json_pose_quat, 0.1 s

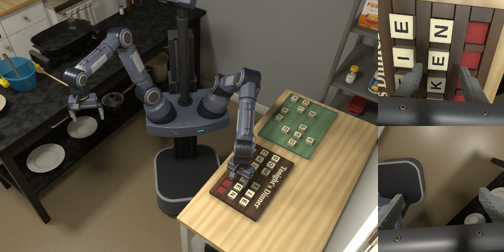R 311 -466 298, 0 0 -100, 0 -100 0, 110. L 586 173 79, 0 0 -100, -69 -72 0, 54. Base. Camera 1422 -132 1338, -69 7 -72, 12 99 -2
{"right": {"position": [0.311, -0.466, 0.298], "rotation": [0.001, -1.000, 0.000, 0.001], "gripper": 0.110}, "left": {"position": [0.586, 0.173, 0.079], "rotation": [0.000, -0.928, 0.373, -0.001], "gripper": 0.054}, "base": [0.000, 0.000, 0.000]}

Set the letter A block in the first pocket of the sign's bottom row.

{"right": {"position": [0.311, -0.465, 0.299]}, "left": {"position": [0.535, 0.213, 0.080], "rotation": [-0.002, -0.928, 0.373, -0.001]}}
